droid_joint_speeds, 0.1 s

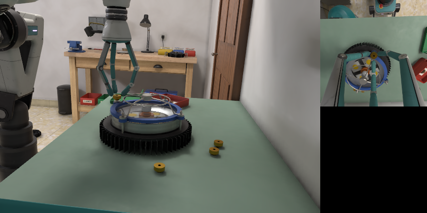R joints 115 54 -86 135 111 -96 27, 440 -161 114, 0 0 -100, 56 83 0, 28, tips 0 -21 200, 18 10 199, -18 10 200. Torso joints 254. Base. Camera 612 -910 294, -5 96 -28, 100 7 4

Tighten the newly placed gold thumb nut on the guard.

[-0.20, 0.02, 0.22, 0.04, -0.07, -0.11, -2.02, 0.84, 0.000, 0.000, 0.000, 0.000, 0.000, 0.000, 0.000, 0.000, 0.000, -0.001, 0.000, 0.000, 0.00]
